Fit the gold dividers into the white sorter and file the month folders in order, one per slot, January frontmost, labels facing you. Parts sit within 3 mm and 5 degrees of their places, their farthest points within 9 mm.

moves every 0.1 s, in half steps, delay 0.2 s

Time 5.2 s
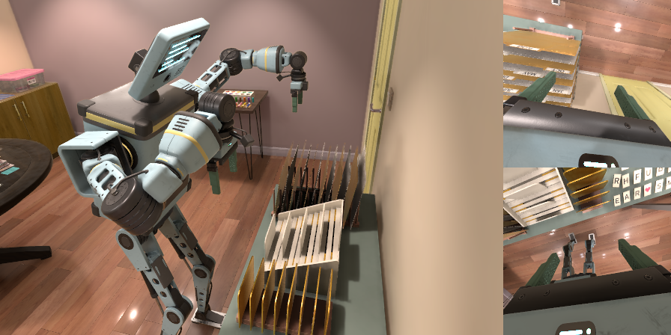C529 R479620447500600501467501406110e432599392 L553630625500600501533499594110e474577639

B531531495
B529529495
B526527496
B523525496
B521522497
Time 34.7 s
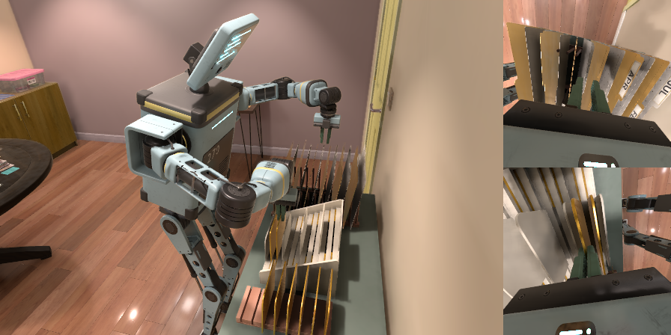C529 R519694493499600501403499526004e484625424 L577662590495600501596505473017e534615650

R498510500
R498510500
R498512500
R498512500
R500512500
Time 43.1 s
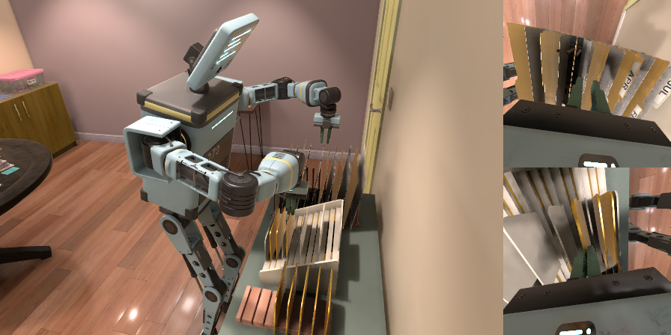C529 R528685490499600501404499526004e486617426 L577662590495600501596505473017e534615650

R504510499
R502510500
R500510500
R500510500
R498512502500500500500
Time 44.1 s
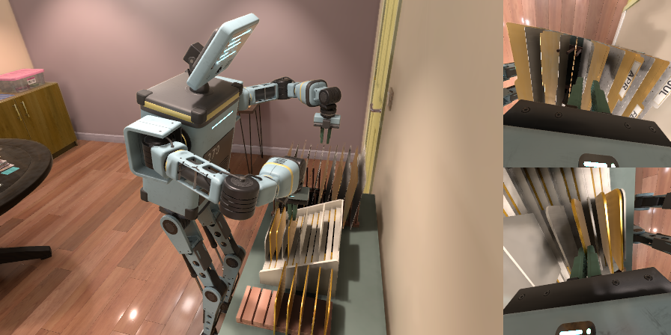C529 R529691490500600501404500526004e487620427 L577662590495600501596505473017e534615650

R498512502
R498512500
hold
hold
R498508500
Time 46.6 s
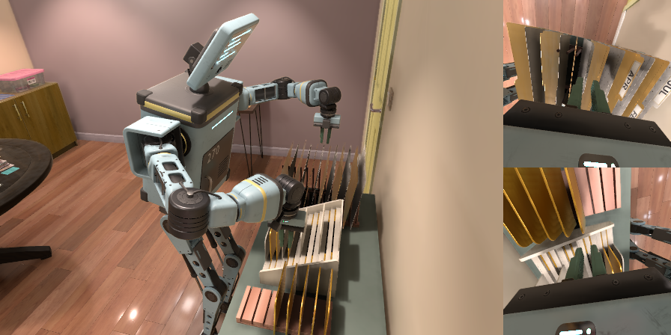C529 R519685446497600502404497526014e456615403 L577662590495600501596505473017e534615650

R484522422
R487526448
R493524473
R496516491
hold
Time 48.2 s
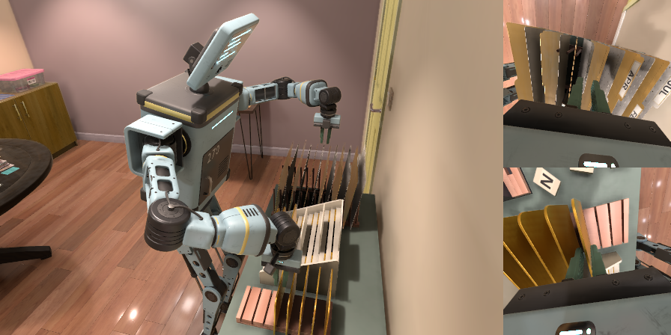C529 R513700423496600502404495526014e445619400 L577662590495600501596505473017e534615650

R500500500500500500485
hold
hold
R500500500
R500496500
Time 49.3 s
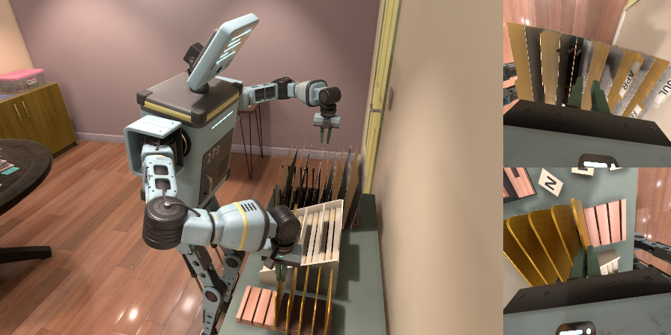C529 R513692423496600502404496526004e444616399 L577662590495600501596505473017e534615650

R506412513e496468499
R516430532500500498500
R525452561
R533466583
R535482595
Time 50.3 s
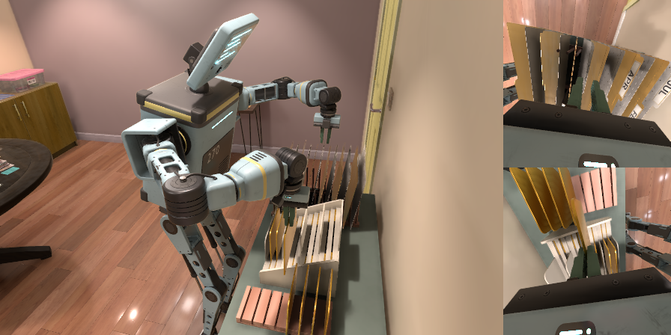C529 R523663451500600501404499527004e460604405 L577662590495600501596505473017e534615650

R526530597
R525538593
R523550583e561522554
R521558569e550524550
R512554547
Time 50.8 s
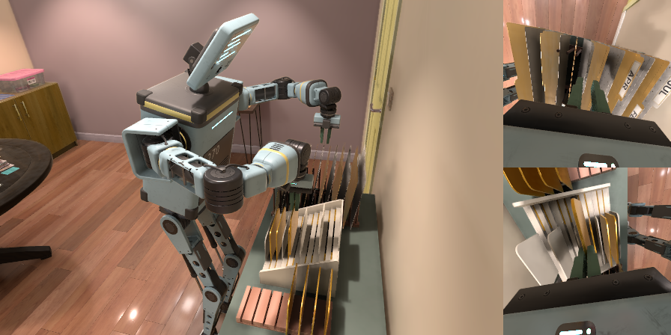C529 R530671478499600501404499526004e480608419 L577662590495600501596505473017e534615650

R506538521
R501522506
hold
hold
hold
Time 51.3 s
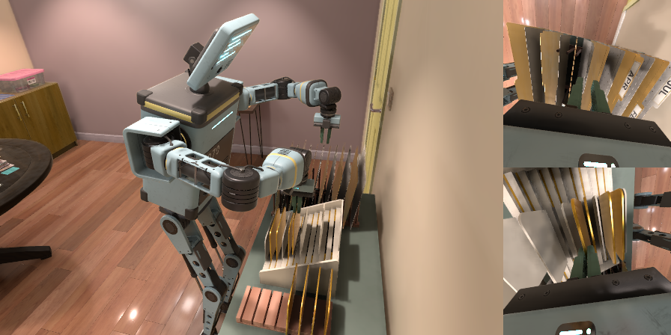C529 R533683489499600501404499526004e488614427 L577662590495600501596505473017e534615650

R500502498
R504506497
R506508497
R506508499
R504510499
R504510499
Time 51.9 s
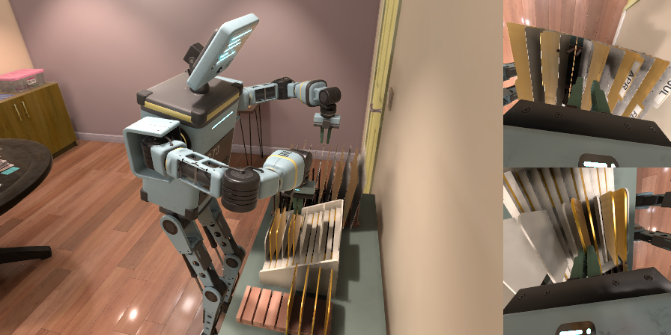C529 R534684489499600501404499526004e488615427 L577662590495600501596505473017e534615650

R502510500
R500508500
R498510500
R498510500
R498512500
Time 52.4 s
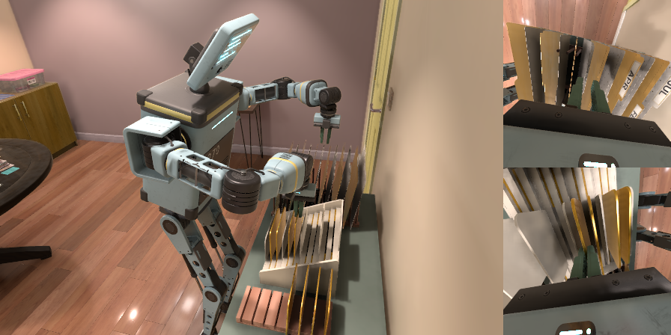C529 R534687489500600501404499526004e488616428 L577662590495600501596505473017e534615650

R498512500
R498512500
R498510500
R498510500
R500512500
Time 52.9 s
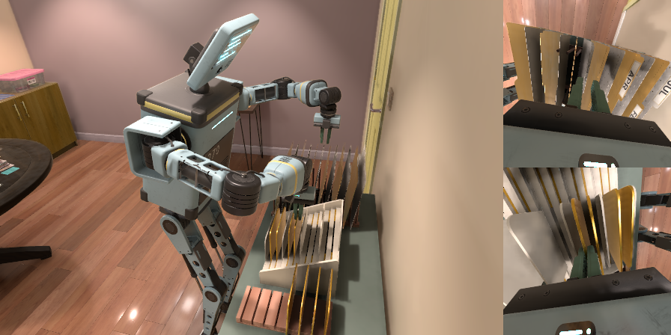C529 R534690489500600501404500527004e488618428 L577662590495600501596505473017e534615650

R500512500
hold
hold
R498512500
hold
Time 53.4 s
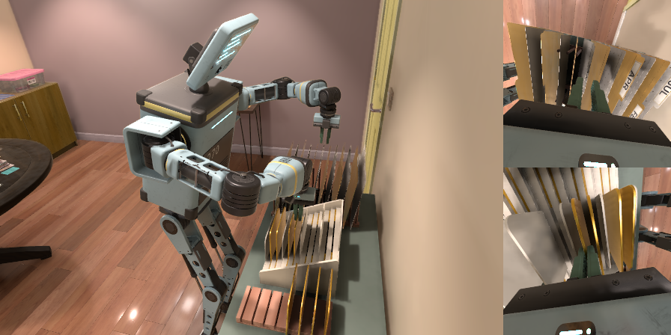C529 R534691488500600501404500527004e488618428 L577662590495600501596505473017e534615650

R498510500
R498504500
R498504500500500500510
R500502500500500500505
R500502500
hold
R500494500
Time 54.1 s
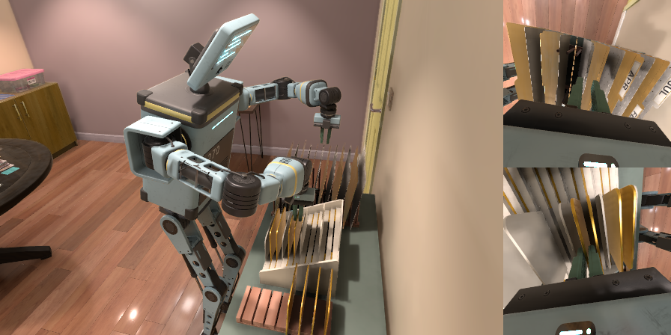C529 R534691489500600501404500527008e488619428 L577662590495600501596505473017e534615650

R500482500
R499462492
R496444478
R492448455500500500507
R487474425
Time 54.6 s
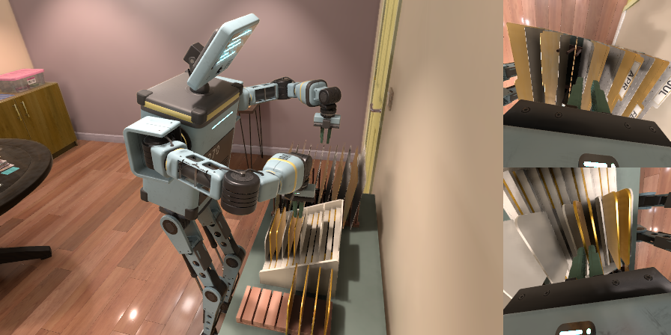C529 R534685487500600501404500526008e487616427 L577662590495600501596505473017e534615650

R483496406500500502500
R482506400
R482510402500500502500e439496454
R483512404e442496460
R484510401500500502500e443500464
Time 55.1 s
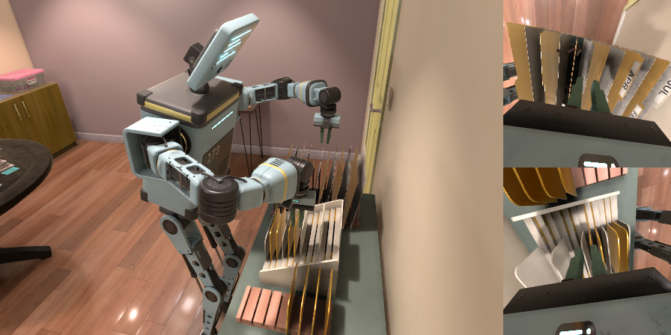C529 R530681465500600501404499527015e475613414 L577662590495600501596505473017e534615650

R482516402501500504500e448504469
R484514401
R483516404500500502500
R483520407500500502500
R485526415500500502500
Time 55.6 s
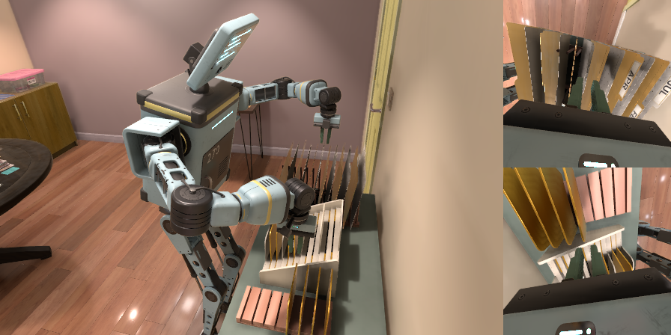C529 R526684438498600502404497526015e460613405 L577662590495600501596505473017e534615650

R486532435
R491530461498500502500
R496522480
hold
R500502500
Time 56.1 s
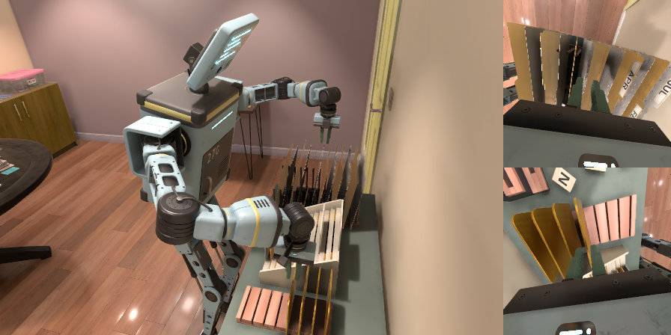C529 R522692420496600502404496526015e452616402 L577662590495600501596505473017e534615650

hold
hold
R500510500
R498520500
R498532500
R500536500
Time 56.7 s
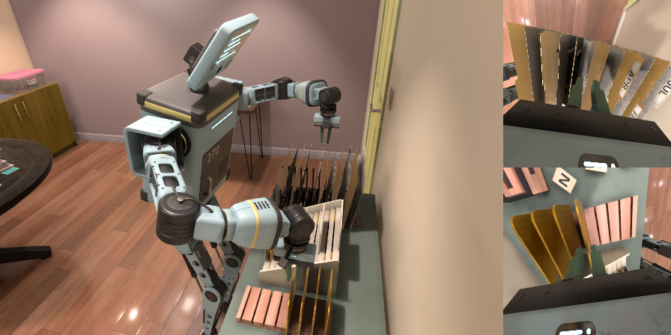C529 R522693420496600501404496526015e452616402 L577662590495600501596505473017e534615650

R500528500
R498516500
R500508500
hold
hold
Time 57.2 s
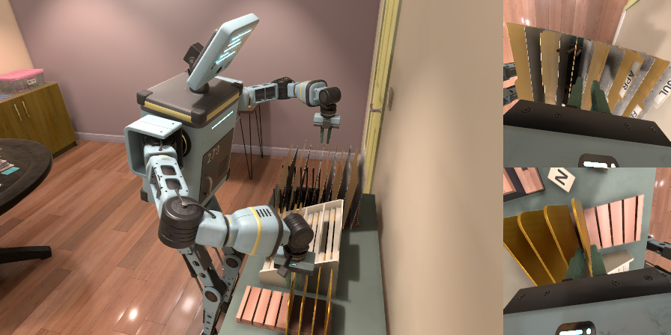C529 R522700420496600501404496526015e453620402 L577662590495600501596505473017e534615650

R500500500500500500485
hold
hold
hold
R500496500
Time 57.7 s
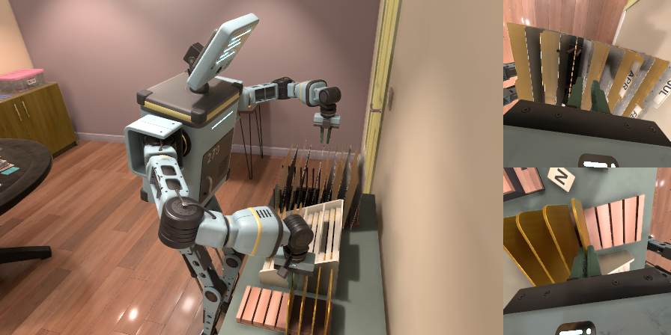C529 R522701420496600501404496526004e453620402 L577662590495600501596505473017e534615650

R500478500
R500454500e493474495
R500428500502500498500
R496408499499500496500
R496396499499500496500
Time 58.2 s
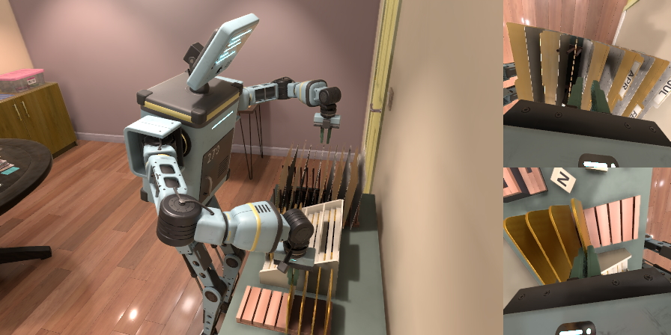C529 R522694420496600501404496526004e452617402 L577662590495600501596505473017e534615650

R498394498499500496500
R508398511
R517408527
R528428556e539466515
R537450579e555470523
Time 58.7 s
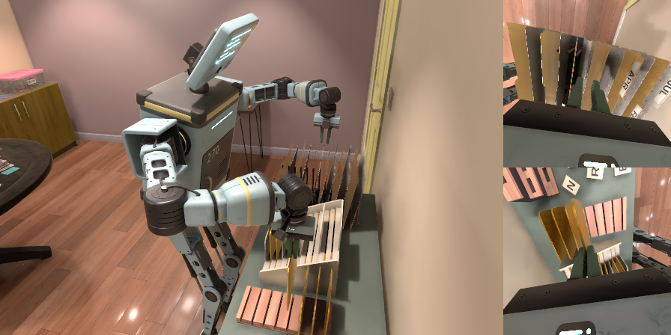C529 R522666421500600501404499526004e447608400 L577662590495600501596505473017e534615650

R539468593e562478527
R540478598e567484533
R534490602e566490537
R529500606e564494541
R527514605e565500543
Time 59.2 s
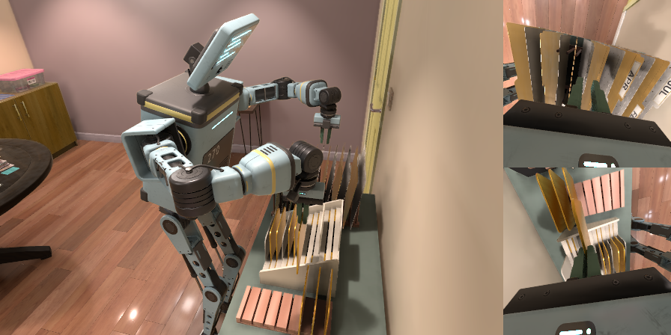C529 R532656444499600501404499526004e462601407 L577662590495600501596505473017e534615650

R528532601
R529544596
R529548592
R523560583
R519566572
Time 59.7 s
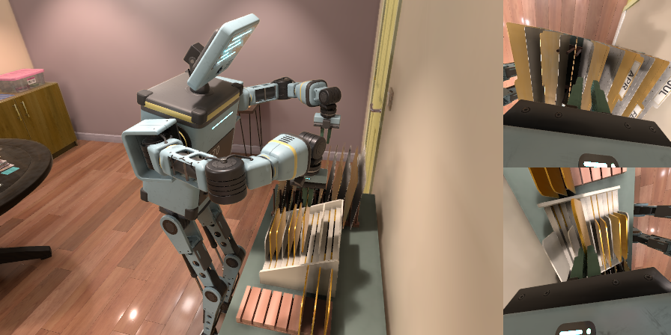C529 R540663472499600501404499527004e480602419 L577662590495600501596505473017e534615650

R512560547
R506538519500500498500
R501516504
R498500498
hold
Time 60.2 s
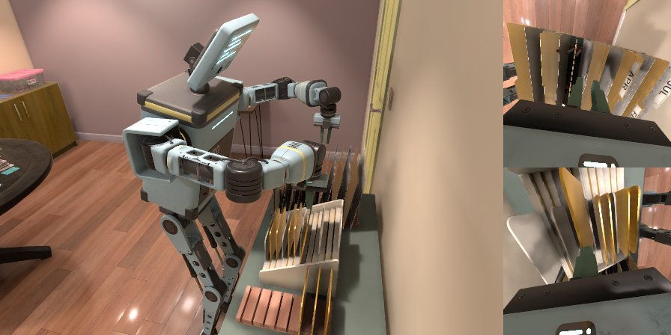C529 R543676486500600501404500527000e490610430 L577662590495600501596505473017e534615650

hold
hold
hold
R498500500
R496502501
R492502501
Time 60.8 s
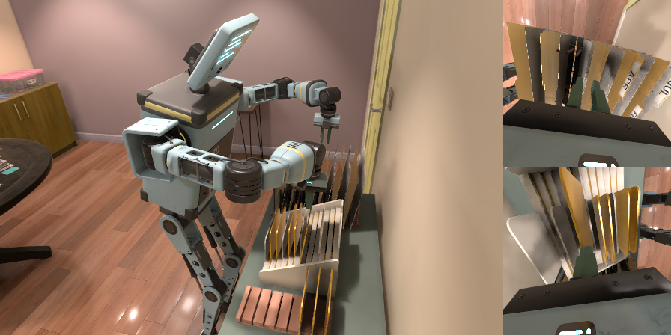C529 R543676486500600501404499526000e490610430 L577662590495600501596505473017e534615650

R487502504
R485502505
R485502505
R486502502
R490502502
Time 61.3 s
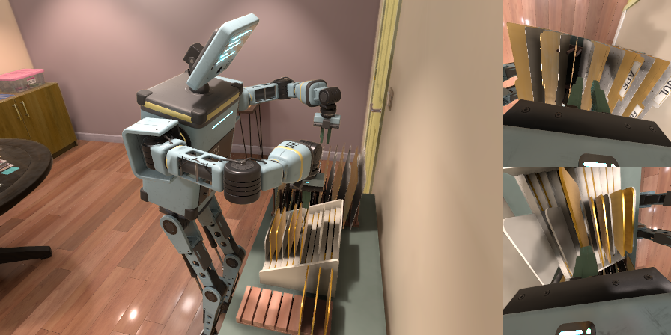C529 R540675487500600501404500526000e489609429 L577662590495600501596505473017e534615650

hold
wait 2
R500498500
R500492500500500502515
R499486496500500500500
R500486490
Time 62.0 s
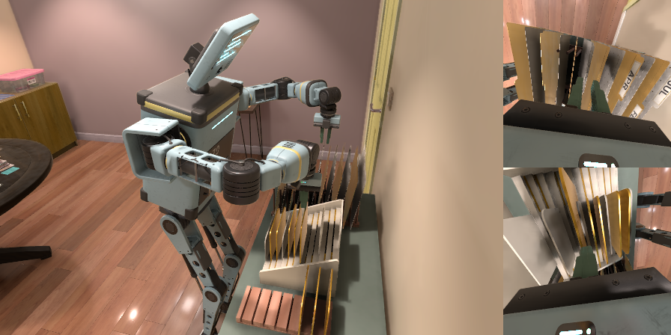C529 R539675487500600501404499526000e489609428 L577662590495600501596505473017e534615650

R497492474
R497496460
R495498460
R497498470
R499500484500500498500
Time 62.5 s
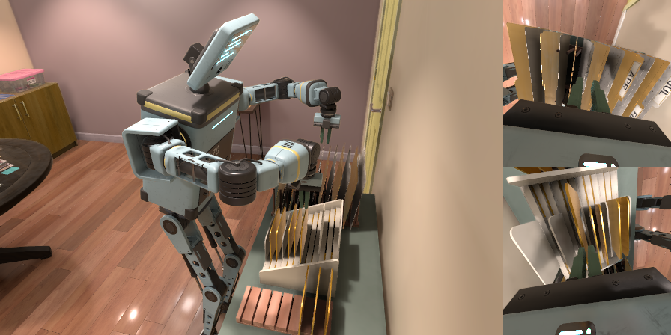C529 R538673482500600501404499526013e486608425 L577662590495600501596505473017e534615650

hold
R500500500
hold
hold
R502510498
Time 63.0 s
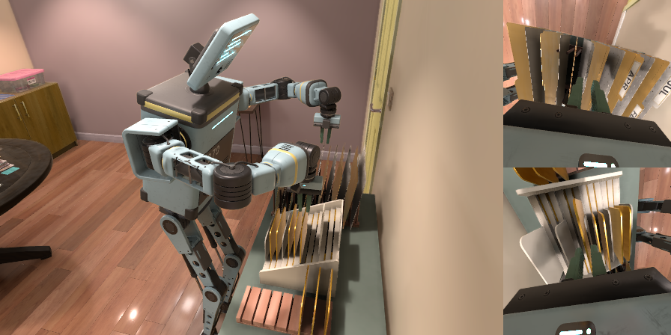C529 R538673478501600501404500526015e483608422 L577662590495600501596505473017e534615650

R502520498
R502528498500500502500
R502530500
R500528500
R500522500
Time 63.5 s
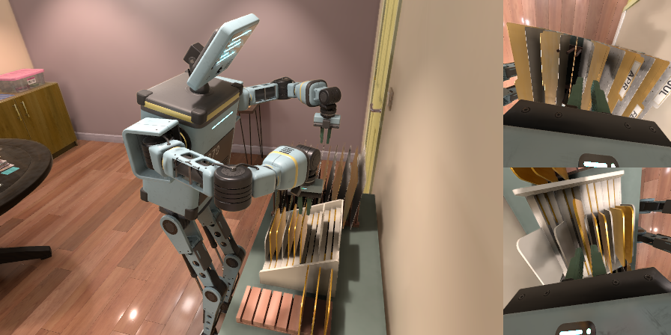C529 R538676477500600501404500527015e484610422 L577662590495600501596505473017e534615650

R500512500
hold
hold
R500500500500500500485
hold
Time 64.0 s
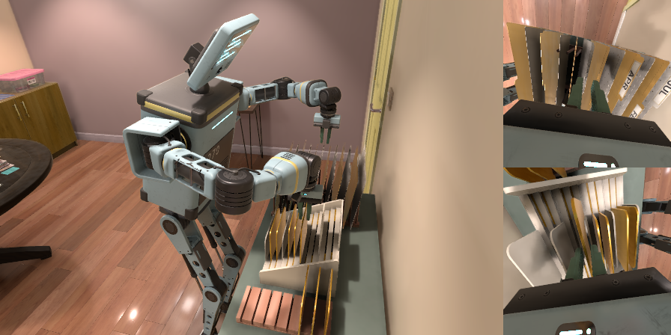C529 R538681477500600501404500526015e484613423 L577662590495600501596505473017e534615650

hold
hold
R502494502
R505484503
R513480514
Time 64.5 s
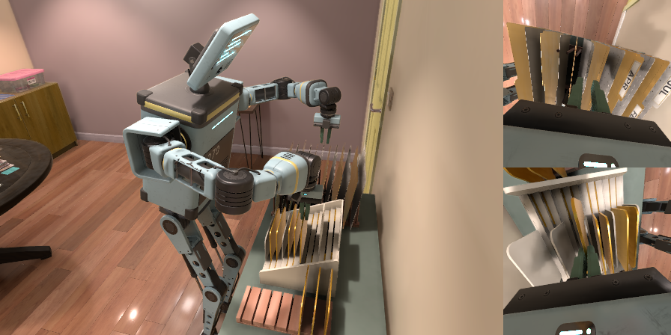C529 R538681477500600501404500526004e484613423 L577662590495600501596505473017e534615650

R522486533
R524494540
R520498535
R512498522
hold
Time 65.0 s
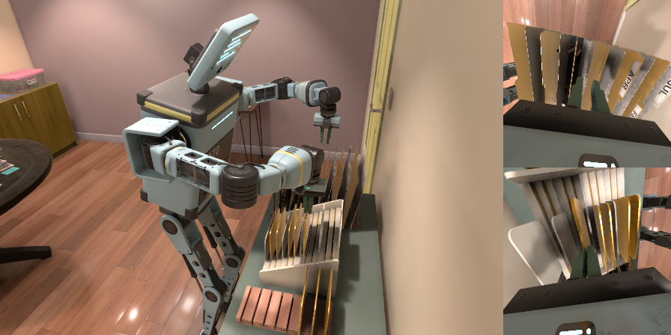C529 R542678483500600501404500526004e488611428 L577662590495600501596505473017e534615650

hold
hold
R500500500
R502502500
R504506499
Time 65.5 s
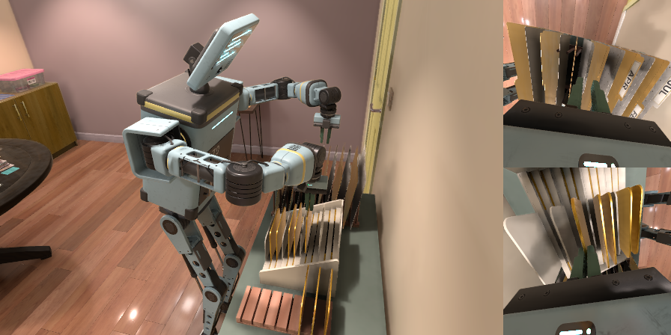C529 R544678486500600501404500527004e490612430 L577662590495600501596505473017e534615650

R504510499
R504510499
R506508499
R504508499
R502510500
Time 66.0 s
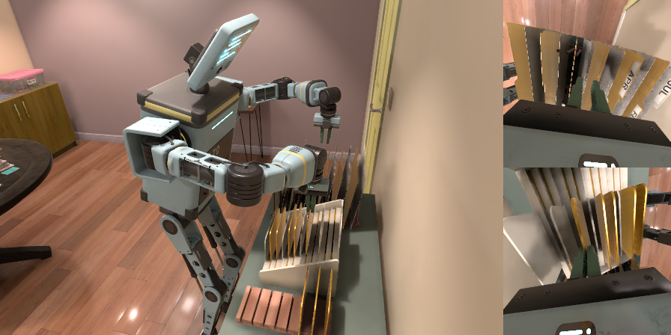C529 R545680486500600501404500526004e491613430 L577662590495600501596505473017e534615650

R500510500
R500510500
R498512500
R498512500
R498512500
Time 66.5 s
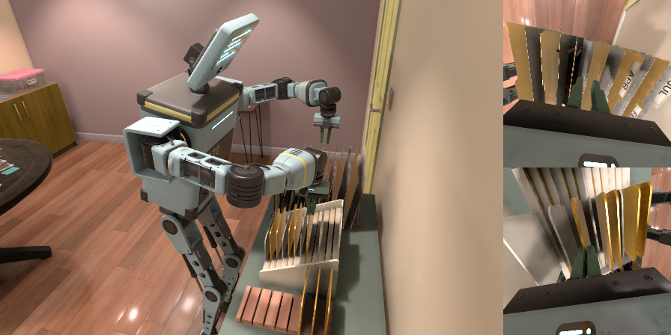C529 R545683486500600501404500526004e491614431 L577662590495600501596505473017e534615650

R500512500
R500512500
R500512500e500500502
R500512500e500498502
hold
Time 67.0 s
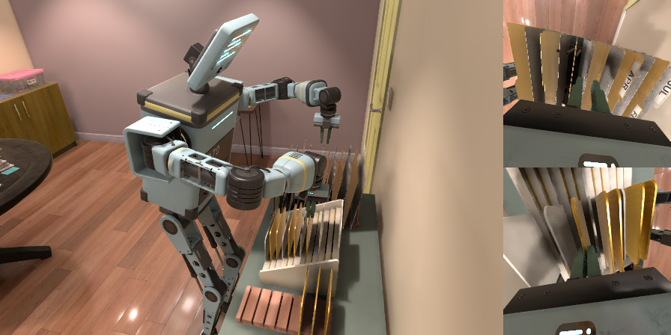C529 R545686486500600501404500526004e491616431 L577662590495600501596505473017e534615650

hold
hold
hold
R498506500
R498502500500500500510
R500500500500500500505
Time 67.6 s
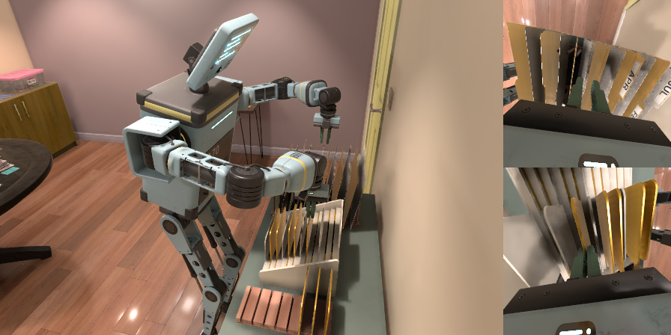C529 R545686486500600501404500527004e491615431 L577662590495600501596505473017e534615650

hold
R500486500
R499472496
R497452484
R492442467500500502507
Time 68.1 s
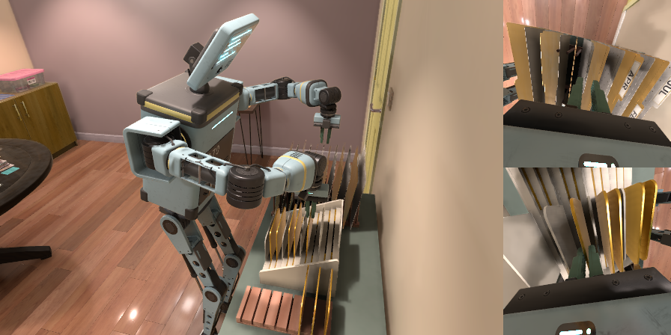C529 R545685486500600501404500526008e491615431 L577662590495600501596505473017e534615650

R487460437
R482490414
R478508400
R478512400
R480516402500500502500
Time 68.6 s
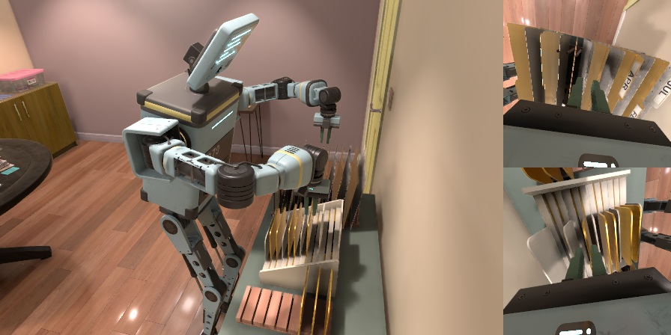C529 R542675473500600501404499527015e484610422 L577662590495600501596505473017e534615650

R481520404
R481524404500500502500
R478524402500500502500e454504470
R479526404501500504500e459504475
R481528406e464508480
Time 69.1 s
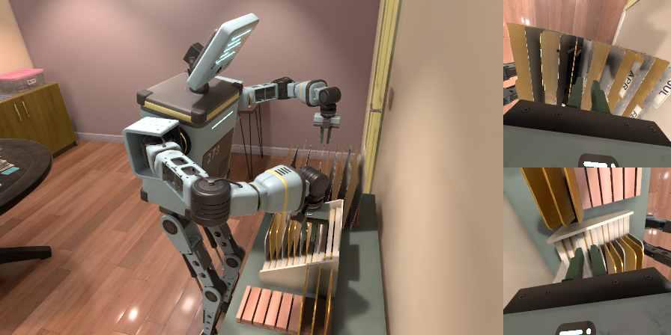C529 R537680446499600501404498526015e469612410 L577662590495600501596505473017e534615650

R482534414500500502500
R485534426
R489536449500500502500
R493530473
R498518490
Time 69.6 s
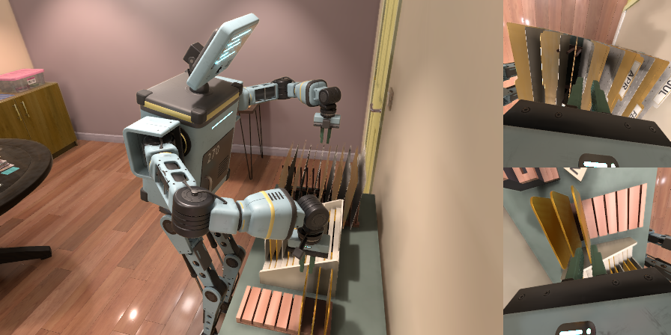C529 R532688421497600502404496526015e460615405 L577662590495600501596505473017e534615650

hold
hold
hold
R500510500
R500520500
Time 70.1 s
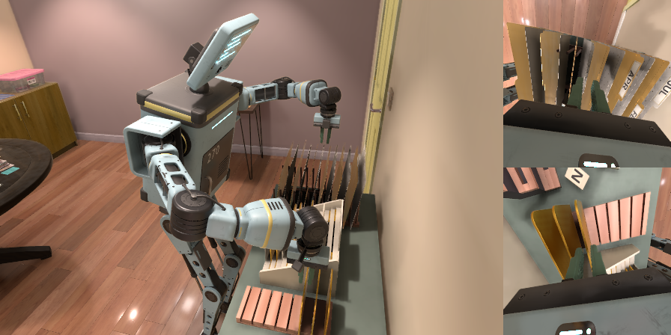C529 R531692418496600502404496526015e459617405 L577662590495600501596505473017e534615650

R498532500
R498536500
R498528500
R500516500
R500508500
